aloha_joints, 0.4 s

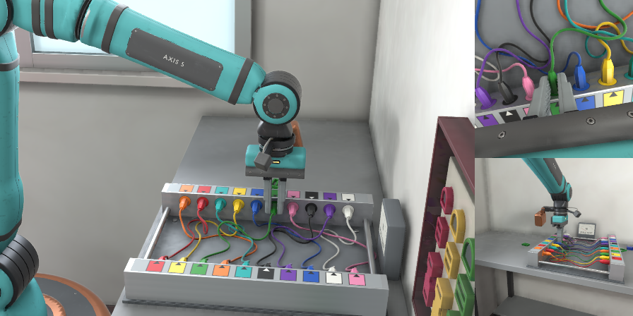R joints 2 3 108 0 69 -92, 667 -21 50, 0 -1 -100, -100 0 0, 12. Camera 712 -1121 651, -10 91 -41, 99 11 0
[0.033, 0.052, 1.888, -0.007, 1.199, -1.598, 0.11]

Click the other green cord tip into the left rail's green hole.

[0.033, 0.051, 1.885, -0.007, 1.204, -1.599, 0.22]
